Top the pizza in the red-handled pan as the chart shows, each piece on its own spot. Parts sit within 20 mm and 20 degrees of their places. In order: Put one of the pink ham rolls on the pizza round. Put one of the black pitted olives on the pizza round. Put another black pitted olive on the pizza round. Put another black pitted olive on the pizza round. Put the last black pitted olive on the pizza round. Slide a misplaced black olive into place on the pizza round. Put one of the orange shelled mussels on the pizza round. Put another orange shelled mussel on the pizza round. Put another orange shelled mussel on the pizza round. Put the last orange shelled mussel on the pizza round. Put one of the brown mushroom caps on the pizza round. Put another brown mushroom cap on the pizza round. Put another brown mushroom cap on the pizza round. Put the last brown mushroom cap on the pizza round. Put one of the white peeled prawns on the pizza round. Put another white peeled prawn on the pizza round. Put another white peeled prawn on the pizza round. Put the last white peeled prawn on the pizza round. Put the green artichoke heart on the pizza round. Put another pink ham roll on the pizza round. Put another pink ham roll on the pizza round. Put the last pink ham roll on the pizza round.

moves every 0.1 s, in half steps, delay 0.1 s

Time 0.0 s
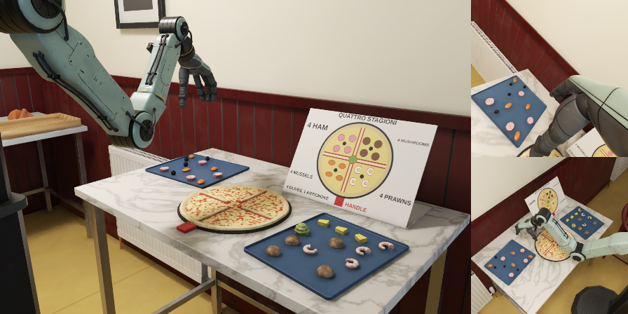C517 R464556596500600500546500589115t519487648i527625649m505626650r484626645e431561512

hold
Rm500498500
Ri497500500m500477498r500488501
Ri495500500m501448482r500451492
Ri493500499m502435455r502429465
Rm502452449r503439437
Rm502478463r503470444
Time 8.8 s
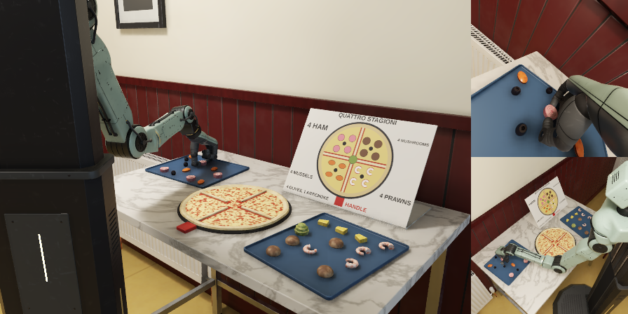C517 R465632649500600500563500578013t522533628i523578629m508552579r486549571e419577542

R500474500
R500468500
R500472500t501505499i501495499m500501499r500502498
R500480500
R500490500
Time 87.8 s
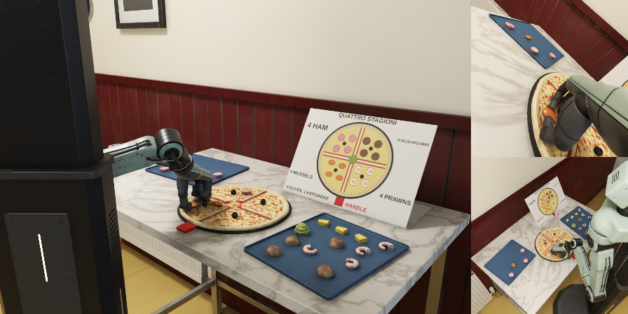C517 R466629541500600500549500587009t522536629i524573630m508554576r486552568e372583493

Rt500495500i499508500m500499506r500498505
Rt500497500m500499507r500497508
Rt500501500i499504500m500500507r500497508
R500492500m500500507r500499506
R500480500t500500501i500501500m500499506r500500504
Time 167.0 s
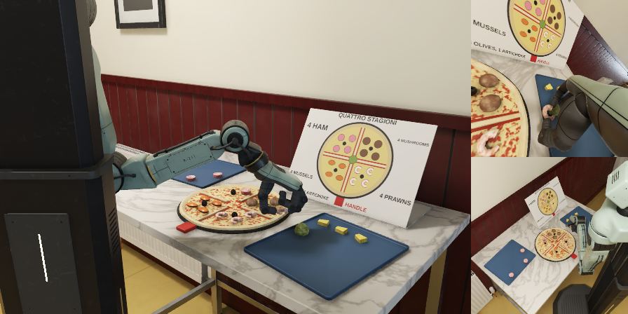C517 R527620507501600500600499505017t523531629i523580631m508554576r487552567e414587500

R402502575500492502500
R410508569502494502500
R423518558502494502500
R446532541
R467540526
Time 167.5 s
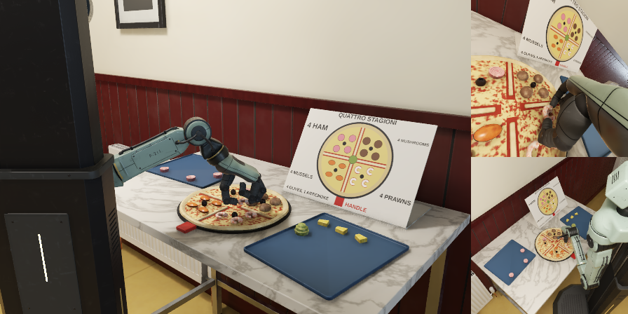C517 R502622526501600499599499511017t523531629i523580631m508554576r487552567e392587497

R485534513502498502500
R496522504t500503498i501495498
R500512500t500501500i500498500
R500506500t500499500i500501500
hold
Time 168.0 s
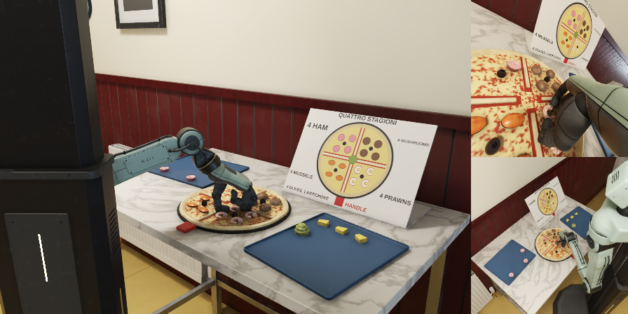C517 R498629529500600500599500512017t523531629i523580631m508554576r487552567e387587495

Rt500499500
Rt500499500i500501500
Rt500496500i500503500
Rt500494500i499506500m500499504r500498503
Ri499506499m500498508r500497507
Rt500499499i499505499m500498509r500497508
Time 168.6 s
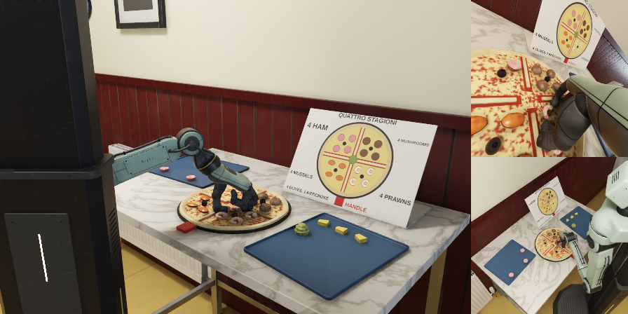C517 R498630529500600500599500512026t523525629i523586630m508553580r487550570e387587495

R500496500m500499508r500498508
R500484500i500499500m500500506r500499506
R504470498t499498500i500502500
R515460489
R531460478
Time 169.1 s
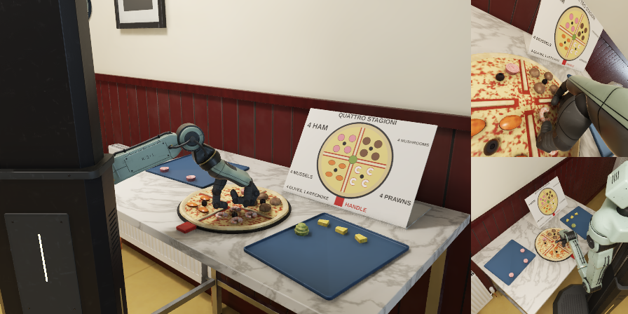C517 R498625529500600500599500512027t522524628i522589630m508552589r487548579e388587495

R554474463
R573490448500498500500
R591498437
R598500431498498500500m500500501
R600500429498498500500
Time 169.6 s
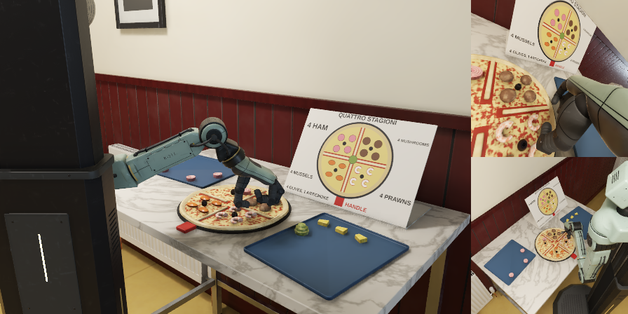C517 R517621516500600501599500514029t522523629i522590630m508552589r487548579e403588500

R596502431
R585506439500498498500
R569508450
R546506468498500498500
R525504483
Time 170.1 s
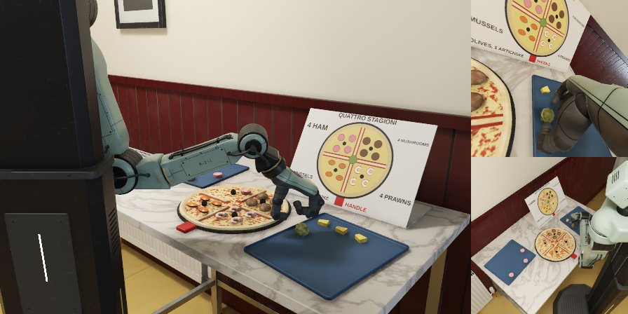C517 R540622499499600501599501516029t522523629i522590630m508552590r487548579e427585498

R510504493
hold
hold
hold
hold
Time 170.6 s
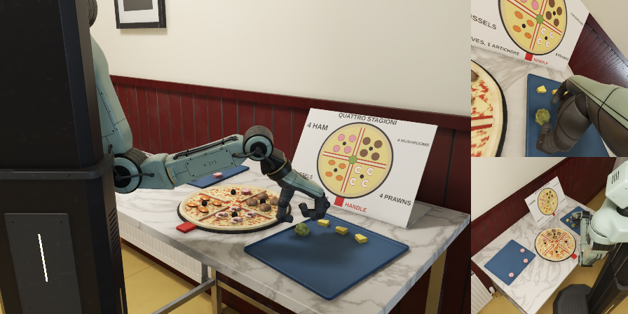C517 R542623498500600500599500515029t522523629i522590630m508552590r487548579e430584497

R500512502
R500522502
R500530502
R500532502t500501500i500498500
R500526500t500505500i500494500
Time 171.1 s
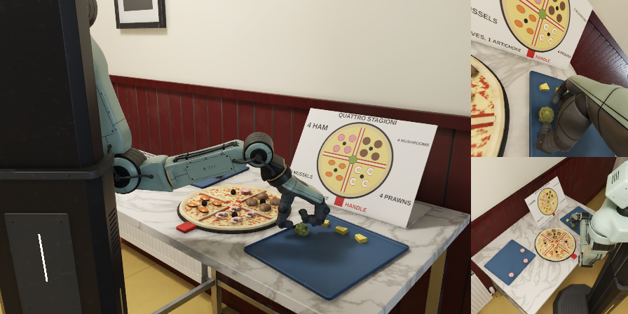C517 R542628498500600500599500515029t522523629i522590630m508552590r487548579e429584497

R500516500t501508500i501491501
R498508500t500510500i501490501
Rt501500500i500499500
Rt500501499i500499498m500500498r500501498
R500502500t500502499i500498498m500499496r500500496
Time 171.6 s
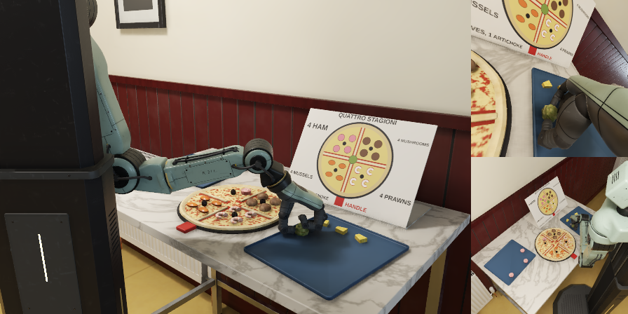C517 R542631498500600500599500515020t523529629i523583630m508552589r487548579e428584497

Rt500502499i500498499
R500498500t500504500i500496500m500500496r500500497
R500490500t500502500i500498500m500500496r500500497
R500482500m500500496r500500497
R500472500i500498499m500500497r500501497
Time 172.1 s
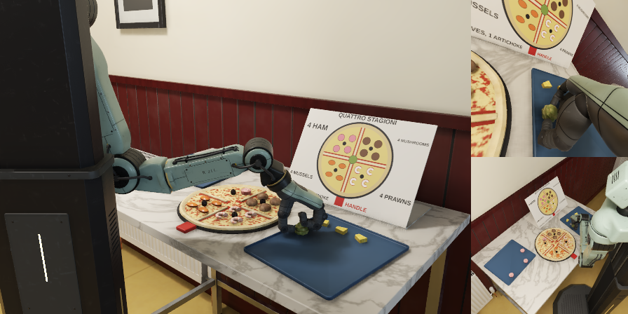C517 R542630498500600500599500515018t522530629i523583630m508552583r487548574e428584497

R500468500t500503499i500497499m500501498
R500472500
R500480500
hold
hold
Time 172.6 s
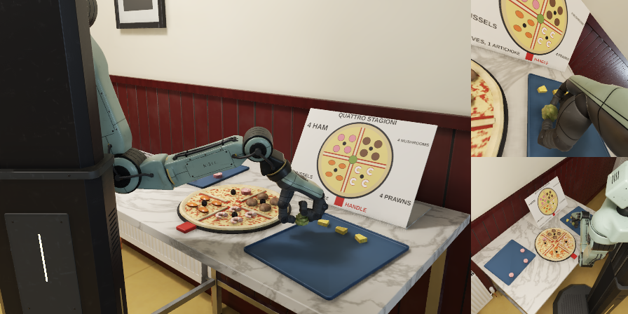C517 R542623498500600500599500515019t522530629i523583630m508553581r487550572e429584497

hold
R490496509500496500500
R477492521500492500500
R458488542500486500500
R439488561500480500500
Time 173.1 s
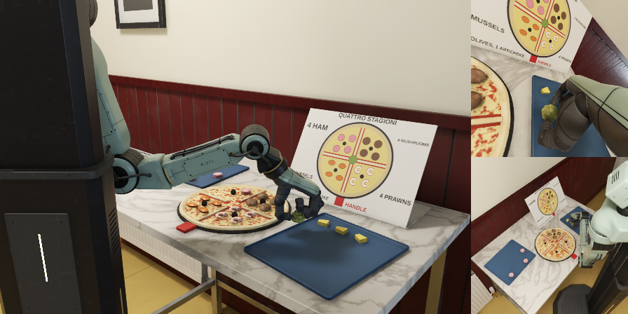C517 R539622501500600500598500520019t522530629i523583630m508553581r487550572e428585497

R424492576500474500500
R414496587500470500500t500503499i501496499m500500499r500501499
R411500589502470502500t500504499m500501498r500501498
R411500589502470502500t500505499i501495499m500501497
R413500589502470502500m500501497r500501498
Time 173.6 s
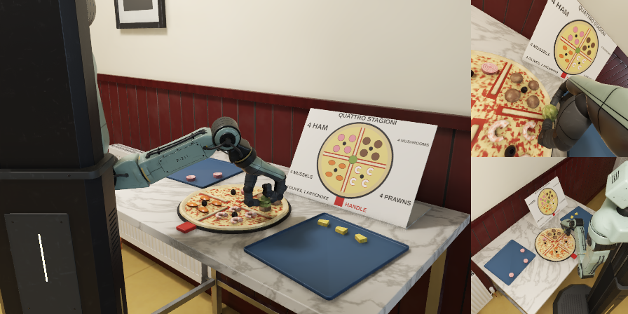C517 R517620523501600499590500544019t522530629i523582630m508553579r487550570e411587500

R418502584502472502500t500506498i500495498m500500497r500501498
R433508568502476502500m500500498
R451516549502482502500i501494498
R472528530502490502500r500500499
R489536513
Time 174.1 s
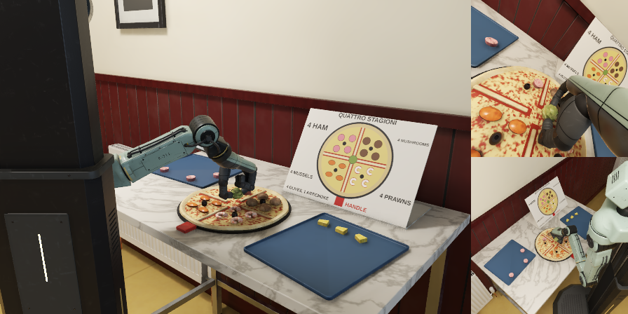C517 R499623542500600500579500562018t522531629i523582630m508554576r487551568e398588499

R496532502i501495499
R498520500t500503499i500497499
R500510500500498500500t500501500i500499500
R500504500t500499500i500500499
hold
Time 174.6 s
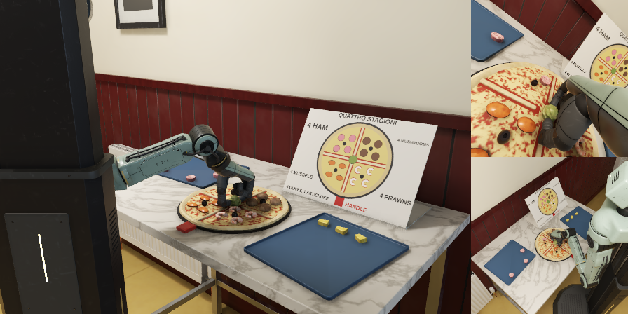C517 R498629543500600500577500563019t522530629i523583630m508554576r487551567e396588498

Rt500499500i500501500
Rt500499500i500501500
Rt500496500i500503500
Rt500495500i500504500
Rt500495500
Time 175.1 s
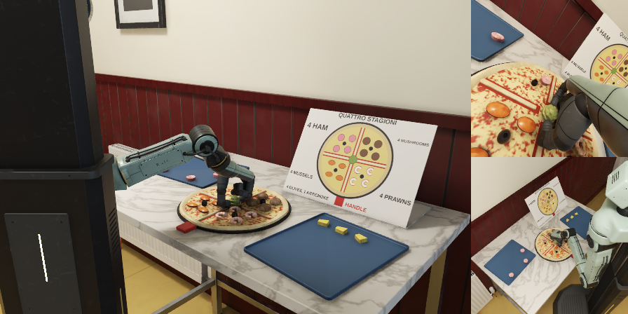C517 R498629543500600500578500563023t522527629i523585630m508554576r487551567e396588498

R500496500
R500486500
R496474504i499501500m500499505r500498505
R489464515500496500500t500501500m500498508r500499506
R478464529500488500500m500498509r500499506
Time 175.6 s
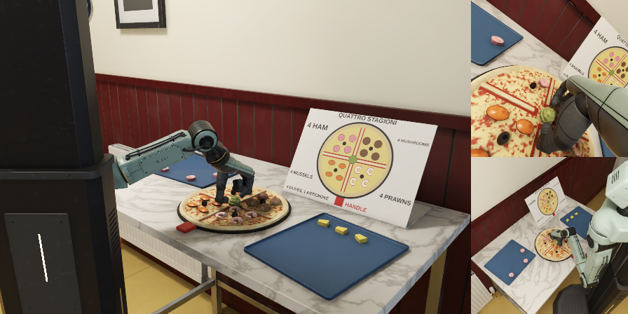C517 R497625543500600500577500563028t522523629i522588630m508553579r487550570e396588498

R461476552500478500500m500500507r500499507
R444490573500470500500m500501505r500499506
R431498590500464502500m500501504r500499505
R425500598500460502500
R423500600502458500500
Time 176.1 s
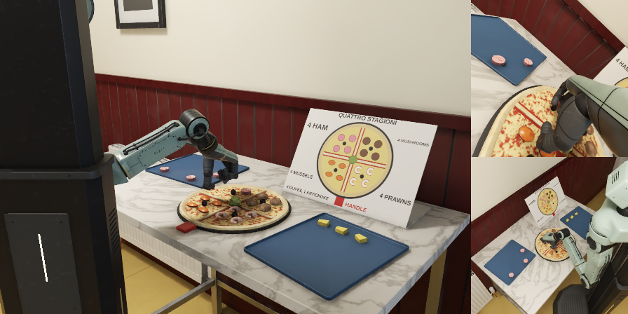C517 R483620562500600499559501581027t522524629i522588630m508553589r487549579e396588497

R423500600502458502500
R423500600502458502500
R423500602502458502500
R423500602502458502500
R423500600502458502500
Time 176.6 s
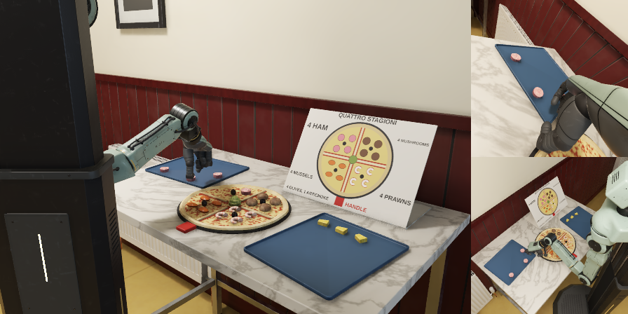C517 R460620592501600499519501598027t522524629i522588630m508553589r487549579e403588501

R423500600502460502500
R421502602504460504500
R421506602502458504500
R427510596502460502500
R435516588502464502500
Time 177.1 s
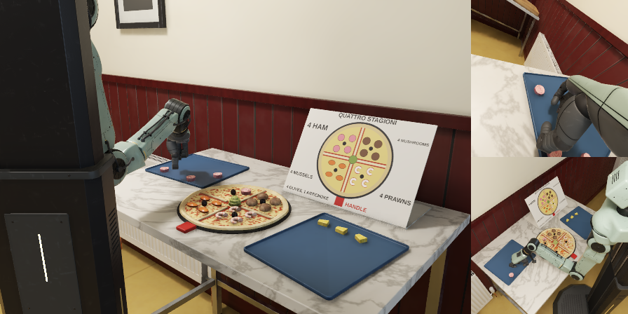C517 R439622619501600499480501598027t522524629i522588630m508553589r487549579e411586517

R446520571502472502500
R462516548504480502500
R479510527504488502500
R493504510
R500502502
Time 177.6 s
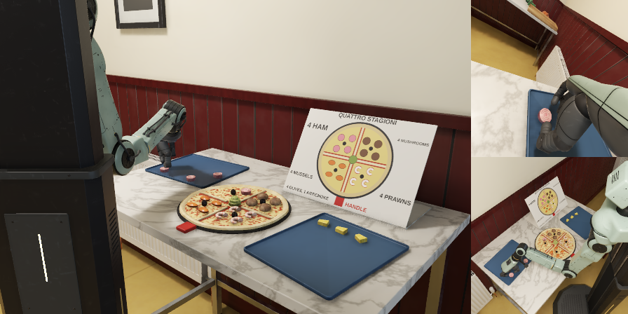C517 R430625631500600500464500593027t522524629i522588630m508553589r487549579e413584526

hold
R500502500
hold
hold
hold
R500508500
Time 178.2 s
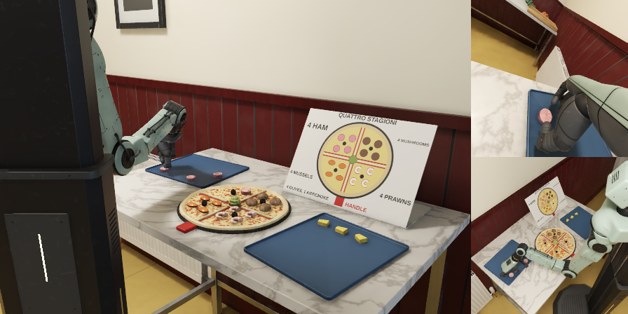C517 R429626631500600500464500593027t522524629i522588630m508553589r487549579e413584526

R500516500
R500522500
R500524500t500502500i500499501
R500518500t500506500i500495501
R500510500t500509500i501492500
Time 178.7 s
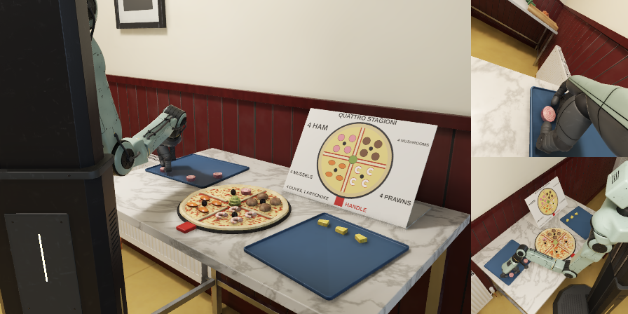C517 R429630631500600500464500593027t522524629i522588630m508553589r487549579e413584525

R500506500t500511500i501490500
Rt500499499i500499499
Rt500499499i500499499m500500498r500500498
Rt501501498i501497498m500499496r500500496
Rt501504499i501495499
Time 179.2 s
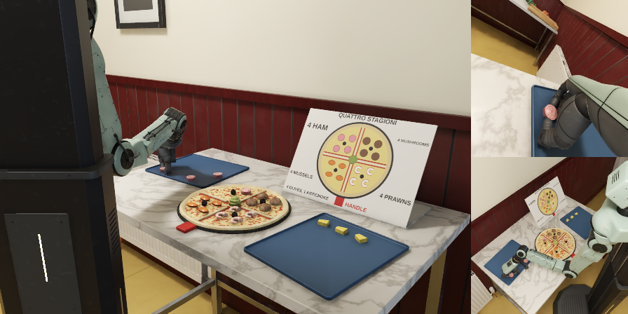C517 R430632631500600500464500593018t522530628i523581630m508553588r487549578e413584525

R500498500t501505499i501495499m500500496r500500496
R500490500t500505499i501494499m500500496r500500497
R500482500m500500496r500500497
R500472500t500505499m500500496r500501497
R500468500t500505499i500495499m500500496r500501497
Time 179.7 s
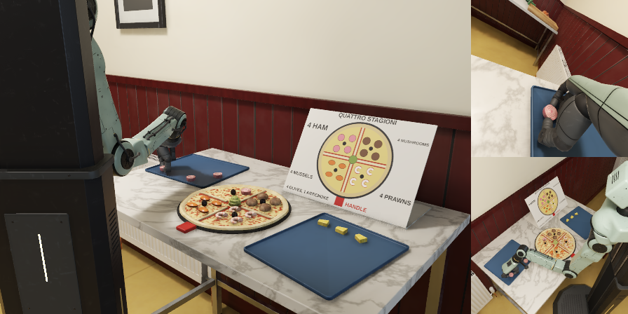C517 R430630631500600500464500593014t523532628i524579630m508552582r487549573e413584525

R500472500t500505499i500494499m500500496r500501497
R500482500t500505498m500500497r500501497
R500492500
Rt500506498i501494498m500501498r500501498
hold
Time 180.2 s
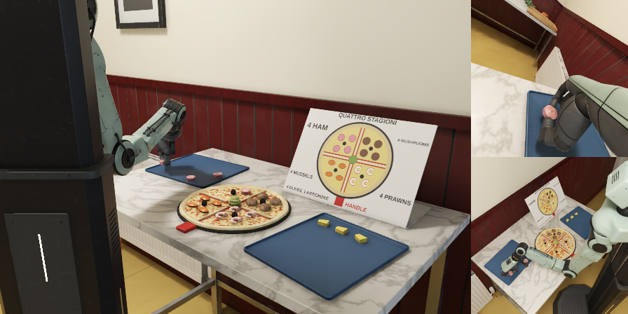C517 R430624631500600500464500593012t523534628i523577630m508552577r487550569e413584526

hold
R509494489
R521490475500502500500
R540486454500506500500
R559484435500510500500
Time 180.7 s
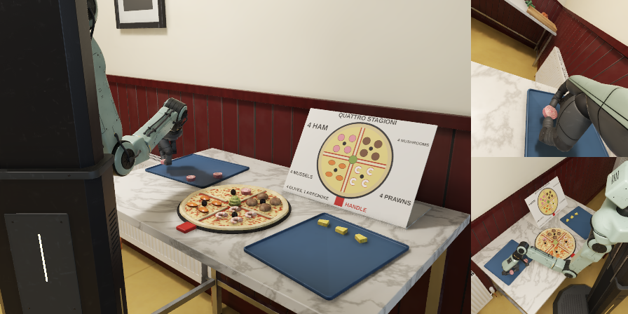C517 R432623628500600500465500594011t522534628i523577630m508553576r487551568e413584524

R574490416498510500500
R583496405498512500500
R587500401498512500500
R587500401498512500500
R587500401498512498500
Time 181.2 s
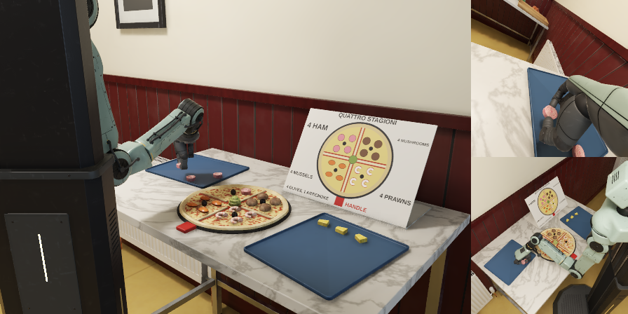C517 R452620606499600501475499597011t522534628i523577630m508553576r487551568e413586512

R585502399498512498500
R587502401496512498500
R585502403496512500500
R577508412496510500500
R566518424498510498500
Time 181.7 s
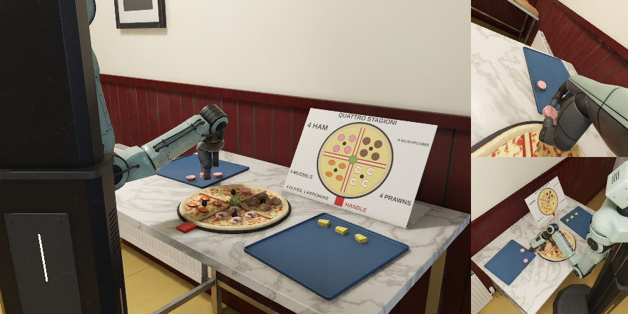C517 R475620579500600501486499599011t522534628i523577630m508553576r487551568e414587506

R547530445498508498500
R528538466
R515532485
R506522498t501503499i501496498m500501500r500501500
R500512500t500501500i500499500m500501500r500501500
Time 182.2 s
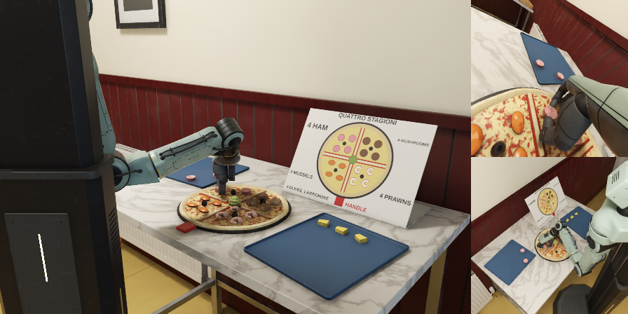C517 R486628565500600501491499600011t522534628i523577630m508553576r487551568e416587505

R498506500t500499500i500501500m500499500r500499500
Rm500499500r500499500
R500500500t500498500
Ri500501500
Rt500497500i500503500
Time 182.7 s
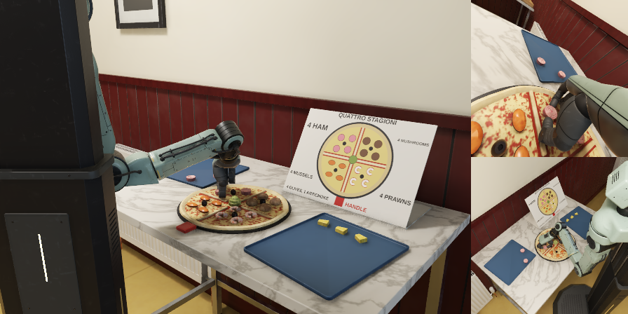C517 R486630565500600500491500600013t523533628i523578631m508553576r487551568e415587505

Rt500492501i499508499m500500504r500499503
Rt500493500i499508499m500500507r500499506
Rt500496500i499505500m500498509r500500508
R500498500t500499500i500501501m500499508r500499507
R500486500i500499500m500500506r500499506
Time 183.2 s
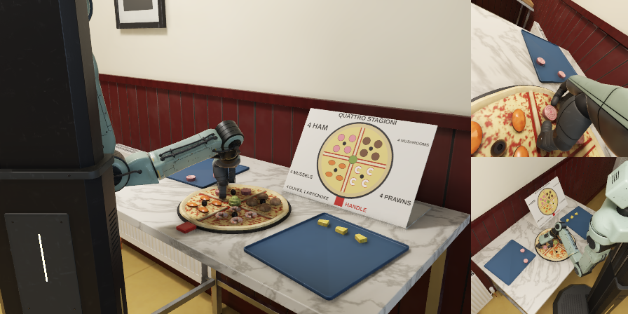C517 R486629566500600500491500600024t522526628i522587630m508552582r487550573e415587505

R500474500500502500500t500497500i500502500m500501504
R500462504t500498500
R499460514500506500500r500500501
R498472534500518500500
R493488556500532500500
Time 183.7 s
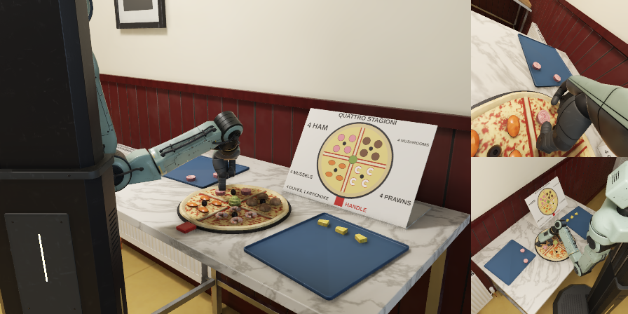C517 R486622567500600500494500600027t522524629i522588630m508552589r487549579e416587505

R490496581500544500500
R491498595500552500500
R491502597502552500500m500500501
R491506593502550498500
R491510591502550498500
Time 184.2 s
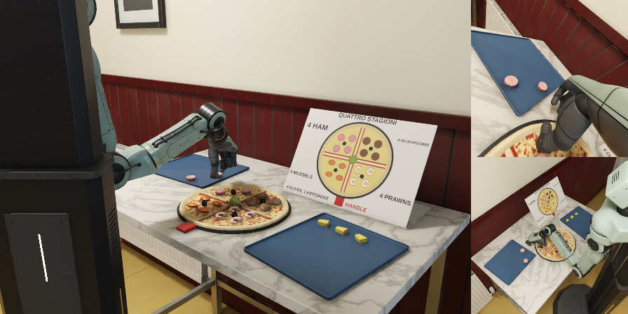C517 R484621588499600499534501594027t522524629i522589630m508552589r487549579e414587509

R491518591504550498500
R492520579502544498500
R495516554502530498500
R498510530502516498500
R499506510
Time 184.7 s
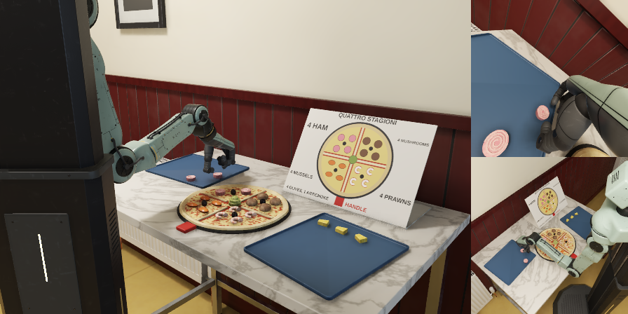C517 R482625610499600499569501572027t522524629i522589630m508552590r487549579e415585517

hold
R500502498
hold
hold
hold
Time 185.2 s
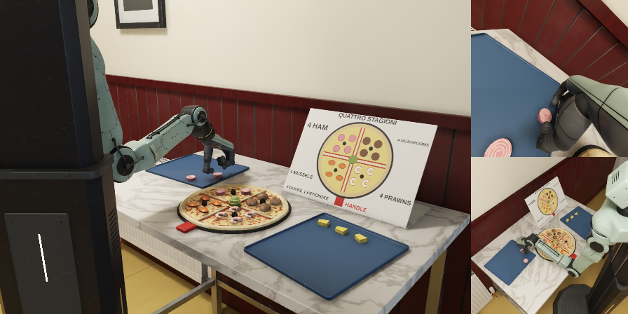C517 R482626611500600500571500571027t522524629i522589630m508552590r487549579e415585518

R500508500
R500516500
R500522500
R500524500t500502500i500498500
R500518500t500505500i500495500
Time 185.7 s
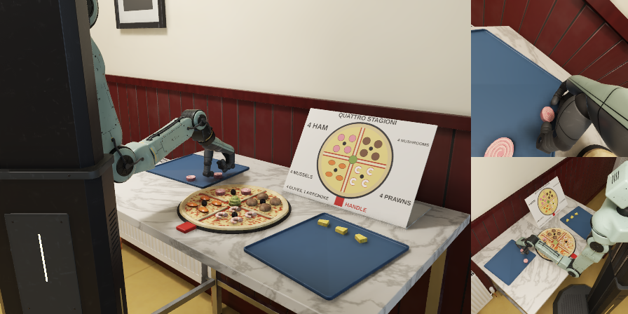C517 R482629611500600500571500571027t522524629i522589630m508552590r487549579e415585517

R500512500t500509500i501492500
Rt500511500i501490500
Rt500509500i501495500
Rt500499500i500500499
Rt500496499i500498499m500500499r500500499
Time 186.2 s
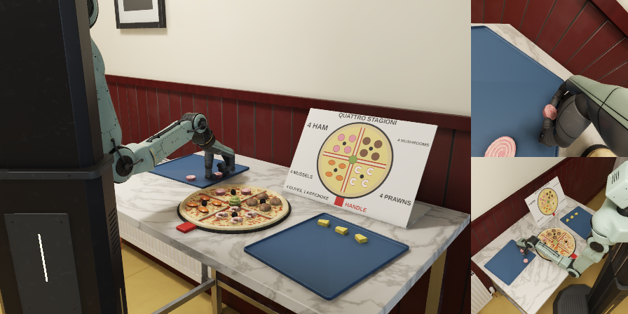C517 R482631611500600500571500571014t522533630i523581631m508552590r487549579e415586517

Rt500498498i500495498m500499496r500500496
Rt501501498
Rt500503499m500500496r500500496
R500490500t501505499i501495499m500500496r500500497
R500482500t500505499m500500496r500500497
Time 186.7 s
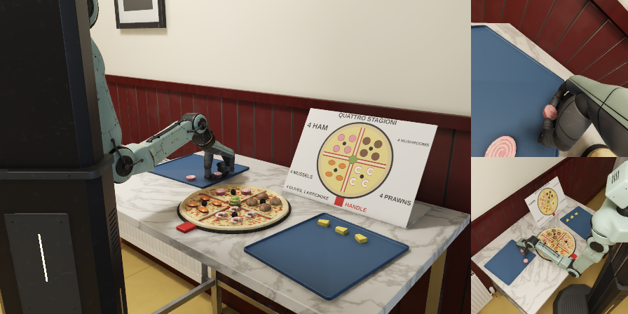C517 R482632611500600500571500571015t523531628i523578629m508552585r487549575e415586517

R500472500i501494499m500500496r500501497
R500468500t500505499i501494498m500500496r500501497
R500472500i501493498m500500496r500501497
R500482500m500500496r500501497
R500490500
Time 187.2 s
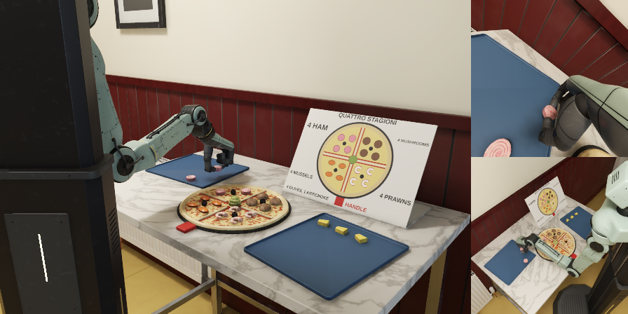C517 R482624611500600500571500571012t523533628i524577630m508552579r487550570e415585518

Rm500501498r500501498
hold
hold
R503496488500508500500m500502499r500501499
R511492471500516500500
R519486447500530500500
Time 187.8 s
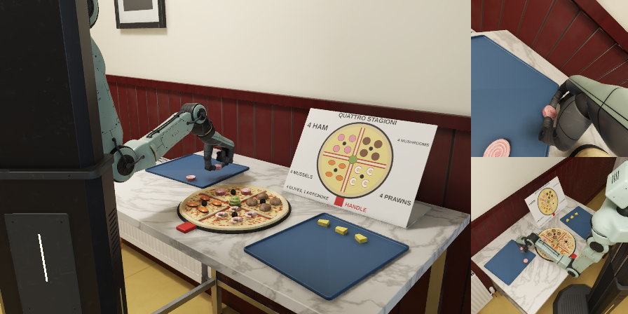C517 R483623609500600500573500568011t523534628i524576630m508554576r487552567e415586517

R528484424500542500500
R535488404500554500500
R538496394498560500500
R537506400498556500500
R534516414498550500500
